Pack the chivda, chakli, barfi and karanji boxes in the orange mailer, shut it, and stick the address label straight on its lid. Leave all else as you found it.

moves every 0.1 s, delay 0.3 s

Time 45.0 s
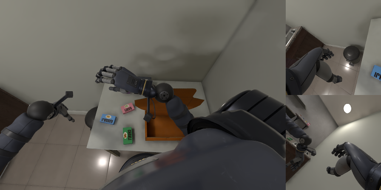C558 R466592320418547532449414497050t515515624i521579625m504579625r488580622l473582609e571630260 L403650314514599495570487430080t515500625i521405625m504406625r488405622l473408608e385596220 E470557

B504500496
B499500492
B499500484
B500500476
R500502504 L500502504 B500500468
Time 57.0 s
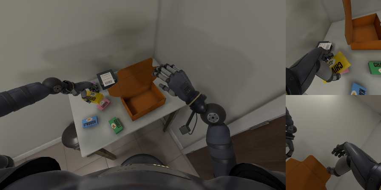C558 R518592326446547570455414524050t515515624i521579625m504579625r488580622l473582609e576630223 L429651344515598489455497411055t515490624i521419626m504421625r487423621l472424609e370572266 E502557

R530503541484505497500e504497547 L542501455504512502500
R529503541484506497500 L549502468504514503500
R528503541484507498500 L555503483503515503500t501477497
R529502542484507498500 L557502504501514504500
R528502539485506499500 L557502521499513504500
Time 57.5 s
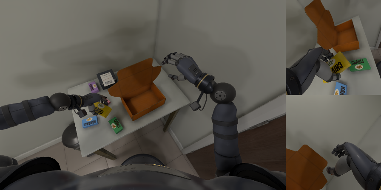C558 R532595347454567558455426549050t515515624i521579625m504579625r488580622l473582609e579629248 L449652321509599495437502423055t515490624i521419626m504421625r487423621l472424609e369574262 E502557

R518502524490504500500 L556501529498513504500e541525553
L555500530498513504500e546517553
L554500529499513504500e550513549
L554502528500512504500e553510543
R499499499 L552507531502511503500e555507537
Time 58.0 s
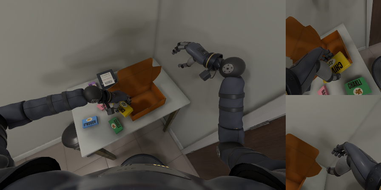C558 R543596361459579546459439568050t515515624i521579625m504579625r488580622l473582609e584623263 L480653330500600492419495441055t515490624i521419626m504421625r487423621l472424609e389590285 E502557

L548513535503510503500
L539525534503508501500
L530535529503506498500
L515543516
L504545504
